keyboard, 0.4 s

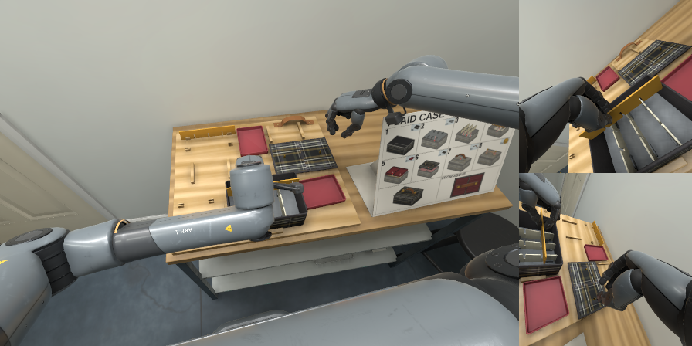R 215 473 468, 0 100 1, -81 -1 59, 13, tips 16 33 123, 25 62 125, 6 62 124, -13 40 66. L -12 551 347, -2 100 5, 12 5 -99, 0, tips 16 -41 123, 24 -55 124, 6 -54 125, -13 -42 57. Base. Head -13 55. Camera 683, 0 82 57, 100 0 0

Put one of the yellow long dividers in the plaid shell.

R> x1 L> f17
